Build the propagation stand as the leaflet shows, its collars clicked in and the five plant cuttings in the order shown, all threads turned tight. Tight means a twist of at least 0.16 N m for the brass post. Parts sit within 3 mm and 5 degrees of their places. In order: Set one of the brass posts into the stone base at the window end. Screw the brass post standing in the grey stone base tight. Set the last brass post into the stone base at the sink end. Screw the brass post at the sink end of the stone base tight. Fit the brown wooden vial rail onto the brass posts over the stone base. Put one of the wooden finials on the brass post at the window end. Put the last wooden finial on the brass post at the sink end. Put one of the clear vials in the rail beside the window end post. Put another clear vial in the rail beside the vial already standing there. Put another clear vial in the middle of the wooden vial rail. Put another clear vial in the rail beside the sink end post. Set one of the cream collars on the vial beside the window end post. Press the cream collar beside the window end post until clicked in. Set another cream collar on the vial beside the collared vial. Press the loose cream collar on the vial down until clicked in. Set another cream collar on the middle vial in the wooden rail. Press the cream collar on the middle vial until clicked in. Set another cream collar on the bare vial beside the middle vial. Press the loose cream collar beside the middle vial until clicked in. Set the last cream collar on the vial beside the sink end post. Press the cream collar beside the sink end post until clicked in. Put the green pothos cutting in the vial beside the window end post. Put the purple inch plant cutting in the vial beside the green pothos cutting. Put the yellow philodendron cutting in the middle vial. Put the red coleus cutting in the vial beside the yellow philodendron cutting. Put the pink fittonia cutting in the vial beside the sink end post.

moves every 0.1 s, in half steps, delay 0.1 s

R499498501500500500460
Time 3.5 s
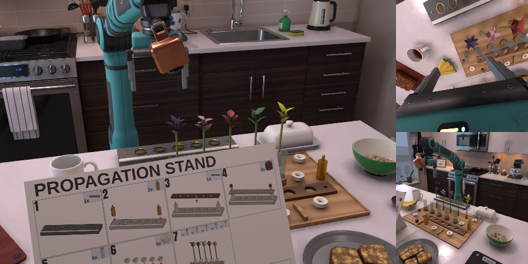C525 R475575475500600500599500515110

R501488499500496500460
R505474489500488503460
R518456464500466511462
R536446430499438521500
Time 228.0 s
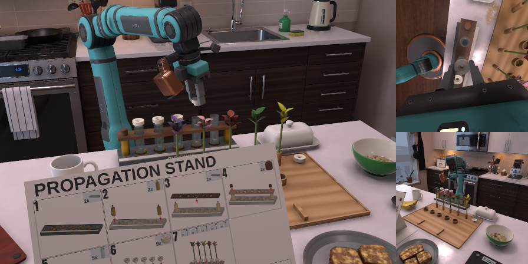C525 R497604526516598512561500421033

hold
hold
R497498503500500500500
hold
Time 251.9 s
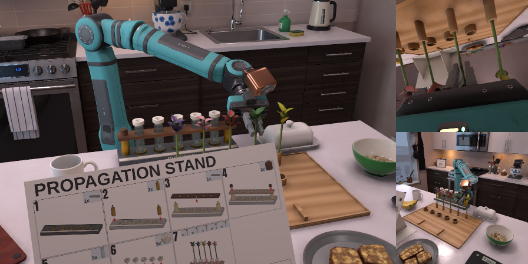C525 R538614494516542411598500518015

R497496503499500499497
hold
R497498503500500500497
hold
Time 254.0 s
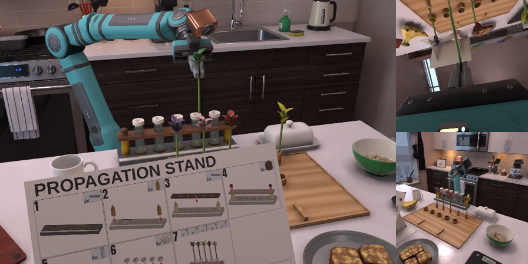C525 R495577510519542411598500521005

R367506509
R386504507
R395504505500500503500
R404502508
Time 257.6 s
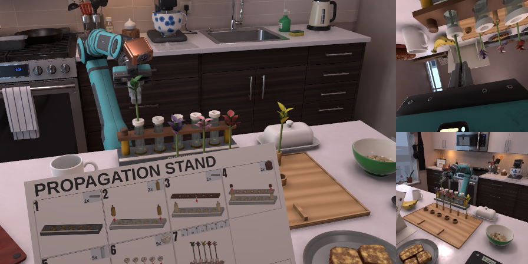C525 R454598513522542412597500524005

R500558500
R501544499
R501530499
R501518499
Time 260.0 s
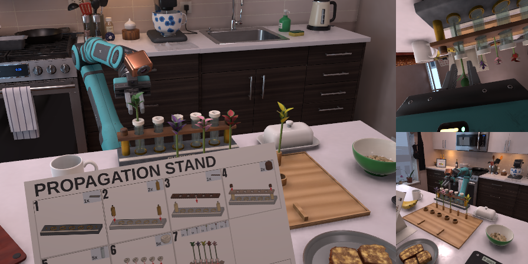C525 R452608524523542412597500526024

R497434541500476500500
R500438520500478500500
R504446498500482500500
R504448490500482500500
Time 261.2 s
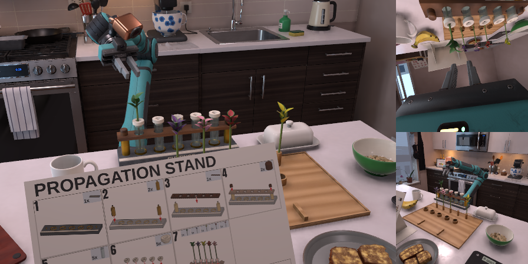C525 R450581527551543426582500557024

R490484388500456500500
R487522369501448499500
R485560362501442499500
R495596371501438499500
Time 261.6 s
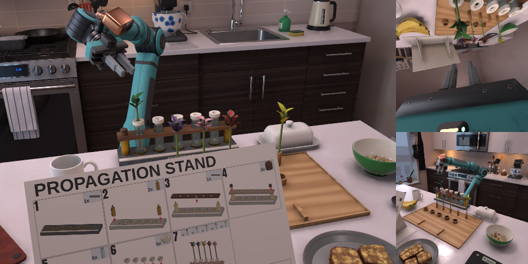C525 R449577511566543439568501574024

R511622387501438499500
R546638408501440499500
R582646429501442499500
R611630451499450499500
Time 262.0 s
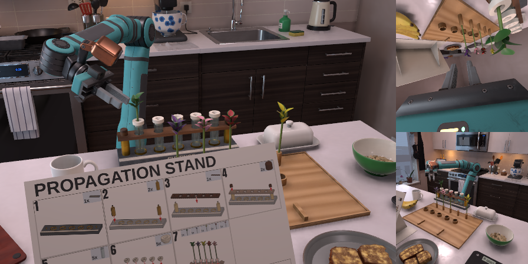C525 R450594492583543464540500592024

R624602469500462500500
R610564483500476500500
R580532494
R547510497
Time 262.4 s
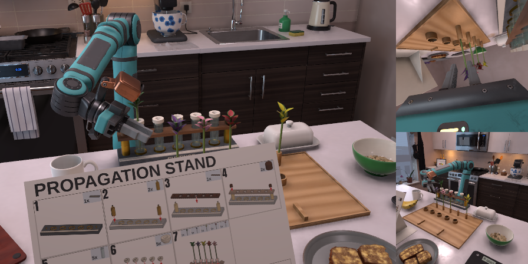C525 R468613484589543485517500599024

R521500501
hold
hold
hold
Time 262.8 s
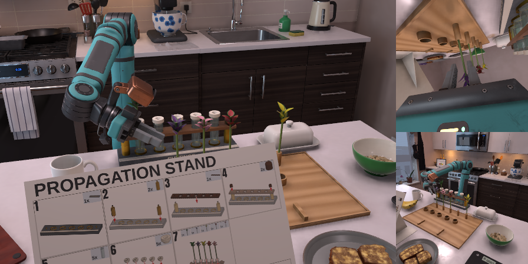C525 R474614484590543487515500599024

hold
hold
R499496504
R497496506
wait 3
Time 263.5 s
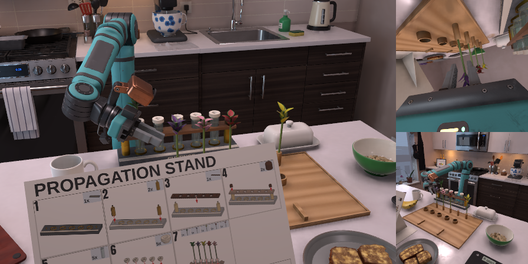C525 R474614484590543487515500599024

R504498501
R511498500
R530498498499500499500
R545498496
R558498494
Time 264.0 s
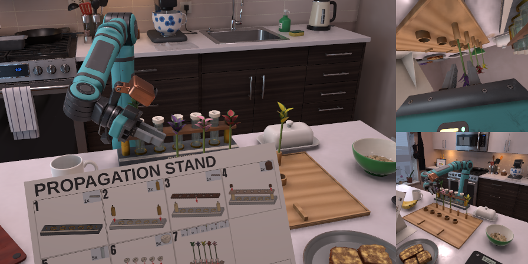C525 R475614484590543487515500599024

R561498494
R548498496
R532498498
hold
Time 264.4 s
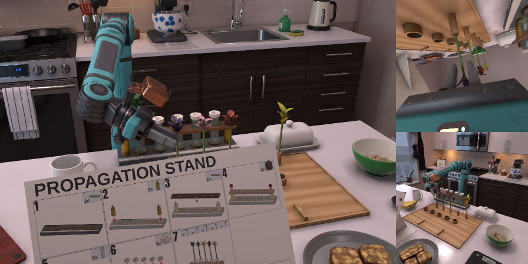C525 R484614483590542487515500599024

R507496501500500500497
hold
R501498501500500500497
hold
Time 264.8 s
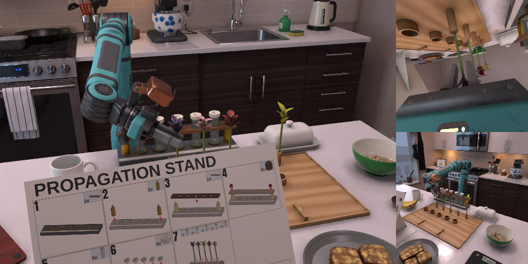C525 R487614482590542487515500599021

R499498501500500500497
hold
R500498503500500500497
R500498503
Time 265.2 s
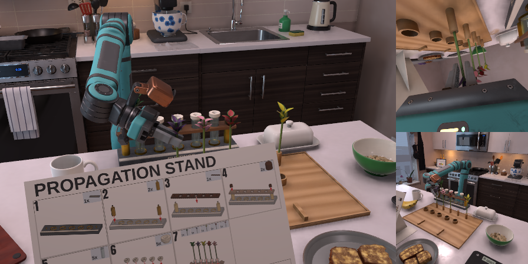C525 R487614482590542487515500599015

R500498503500500500497
hold
R499498501500500500497
hold
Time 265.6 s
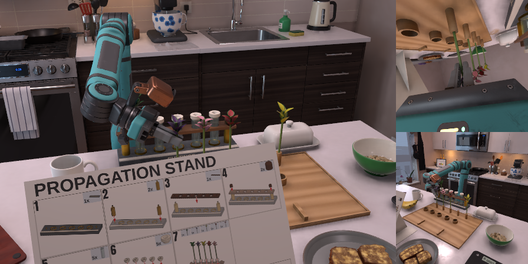C525 R487614482590542487515500599007

hold
hold
R500486503
R500470503499500501507
R500434503
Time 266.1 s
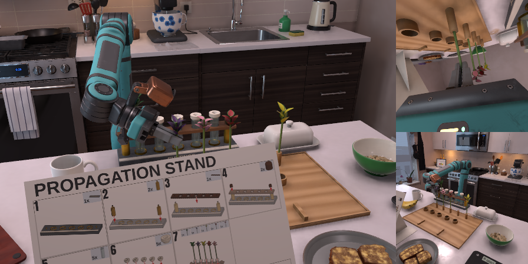C525 R487614482590542487515500599005

R500400503
R499370501499502499500
R497354506500506497500
R492344517500522497500
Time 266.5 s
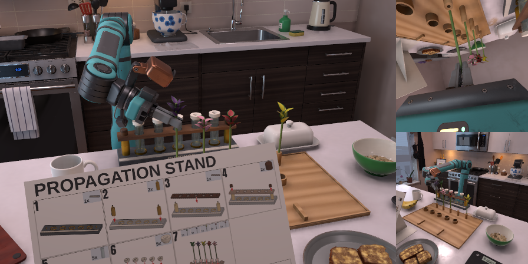C525 R487598482589543486515500599005

R485342533499544499500
R477352550500566500500
R470370563499580501500
R466388564497586500500
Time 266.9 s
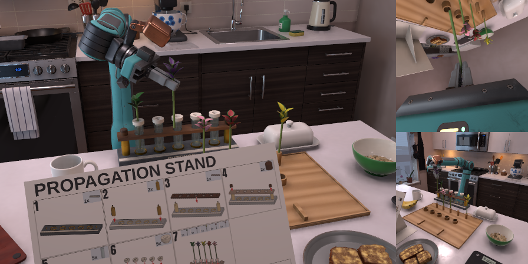C525 R484575487584543466538499593005

R466418559496578499500
R469444550496568499500
R473466543499558499500
R476476540499552499500
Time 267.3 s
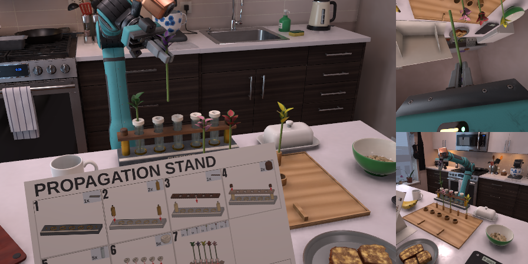C525 R480562496563543435572500569005

R476480540499550499500
R476482540497548500500
R476486540497550500500
R476490540500550500500
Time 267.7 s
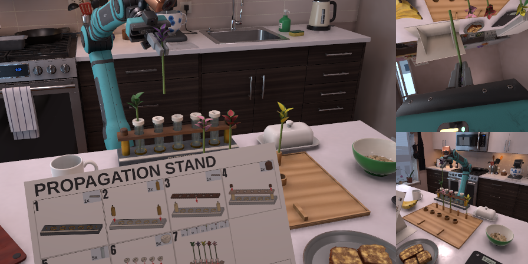C525 R476560503543543420588500547005

R476494540500550500500
R474496542500550500500
R474502542497550500500
R474528544497554500500
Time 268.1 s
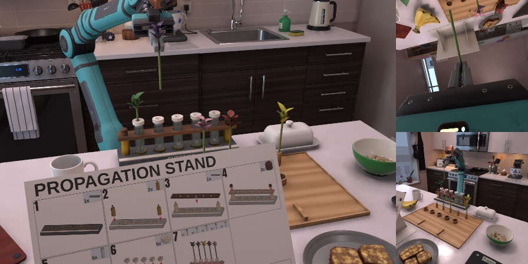C525 R472559509520543412598500522005

R473558546500556500500
R478590540500546500500
R485612527500532500500
R492606514
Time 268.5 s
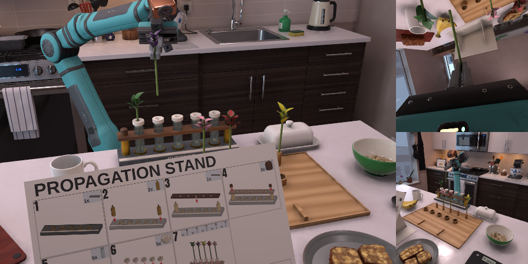C525 R468568516496542409600499495005

R497584506
R500548503
R501522501
R501508501
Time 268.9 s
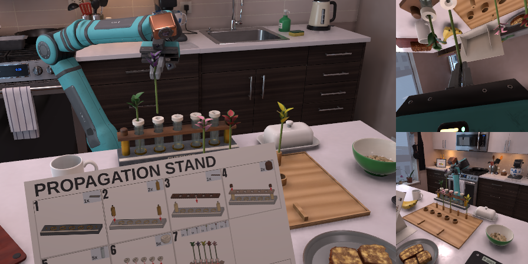C525 R467581517491542410600500490005

hold
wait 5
R504500501
hold
hold
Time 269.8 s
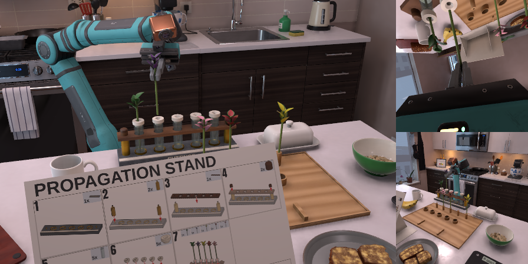C525 R467582517491542410600500490005

hold
R501500499
R501504496
R501506496
R501508499
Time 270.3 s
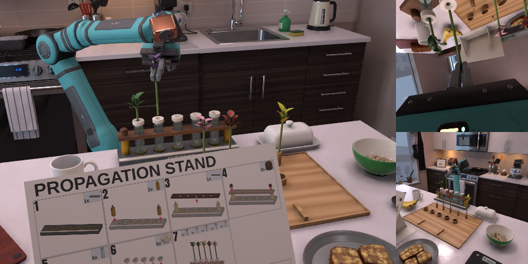C525 R468582517491542410600500490005

R500510500
R501514501
R501518501
R501522501
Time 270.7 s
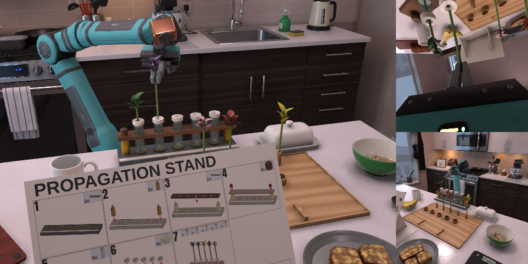C525 R467584516491542410600500490005

R501526501
R501530501
R501540501
R501554501
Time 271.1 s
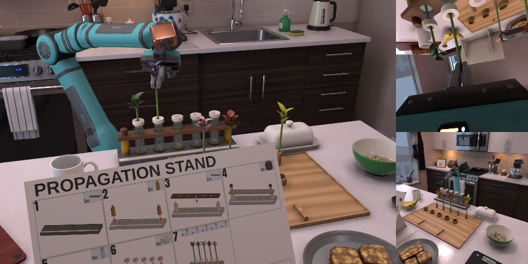C525 R468588516491542410600500490005

R501564501
R501572501501500501500
R501572501
R501570501
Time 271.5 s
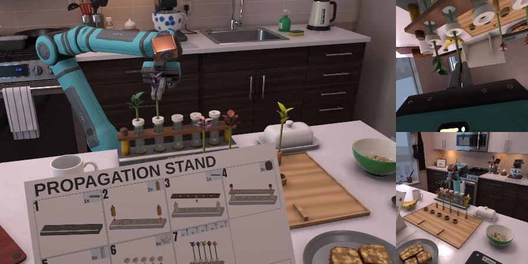C525 R468597516491542410600500490005

R501558501
R501544501
R501530501
R501518501
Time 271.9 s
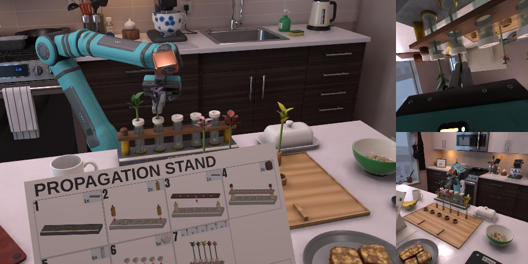C525 R468607516491542410600501490005

hold
hold
hold
R501500501500500500515
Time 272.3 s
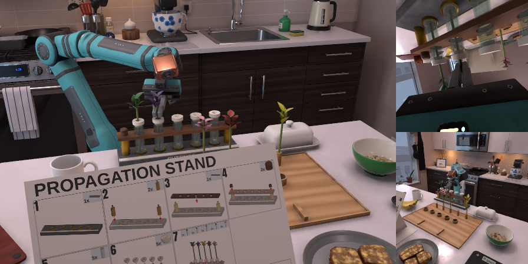C525 R467609516491542410600500490005

hold
R501500501
hold
R502498507
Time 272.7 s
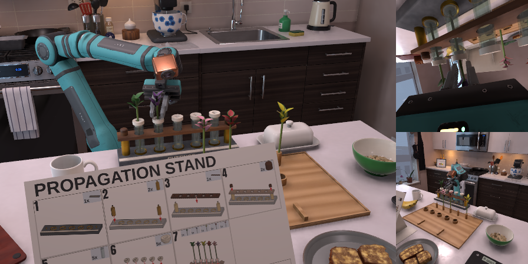C525 R467609516491542410600500490020

R503498520
R508498541
R517500563500498500500
R534500577500496500504
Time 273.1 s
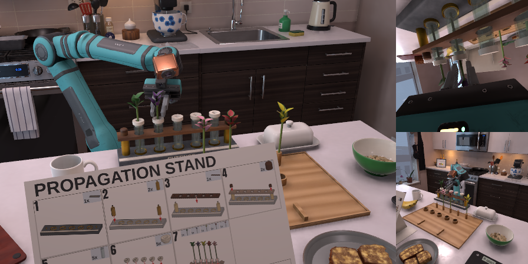C525 R468609519491542410600500490020

R570504578500492500500
R609506571500488500500
R646510567500484500500
R670512568501480501500
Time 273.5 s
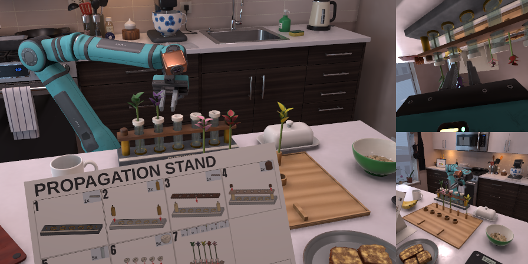C525 R476610530494542409600500494024

R681514565501478501500
R689514553501476501500
R696512526500476500500
R702510488500476500500
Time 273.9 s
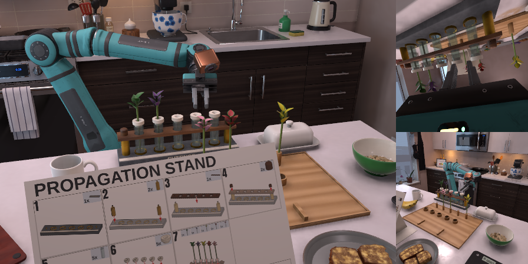C525 R503612540504542409600501505024

R706510434500476500500
R701508385500478500500
R675506354501482499500
R634504351500486497500
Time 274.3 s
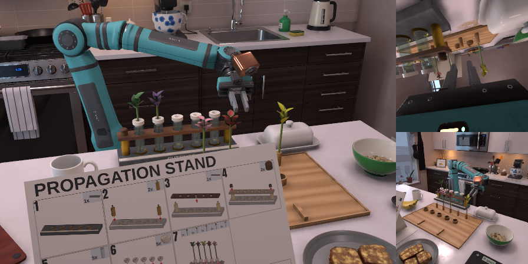C525 R535613533515543411599501517024

R583500383
R542498421
R516496460
hold
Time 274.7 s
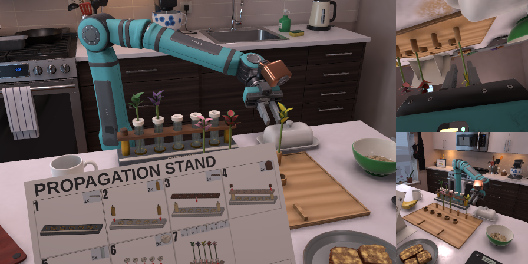C525 R553614513520543412597501522024

hold
hold
hold
hold
hold
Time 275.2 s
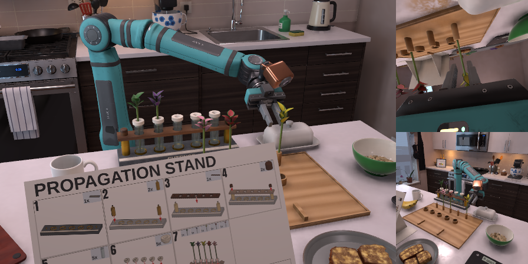C525 R554614510521542412597500523024

R496496502
R494496503
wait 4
R500496497
R501496490
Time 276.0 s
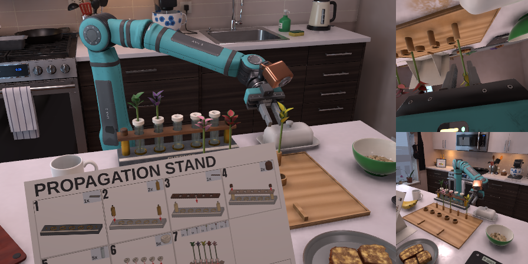C525 R553614511521542412597500523024

R505496474
R509498459
R511498447
R511498445
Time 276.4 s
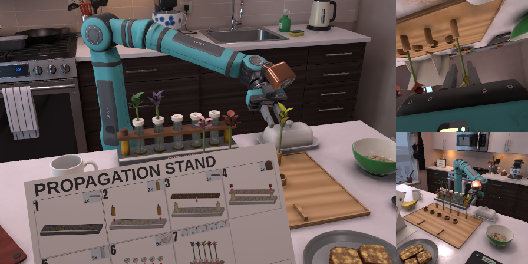C525 R555614506521543412597500523024

R509496456
R504496470
R500496486
R498496496500500500497
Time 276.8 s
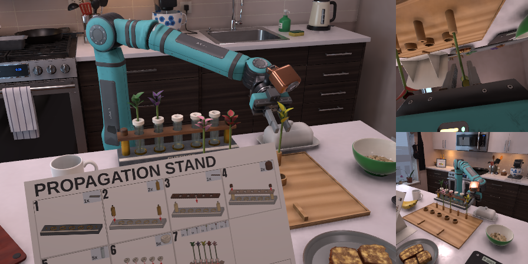C525 R556614499521543412597500523024

hold
R499496501500500500497
hold
R499498501500500500497
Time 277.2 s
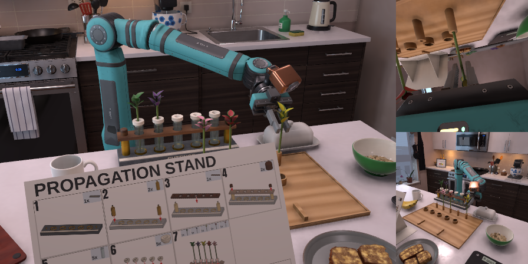C525 R556614499521543412597500523018

hold
R499498501500500500497
hold
R496496502499500499497
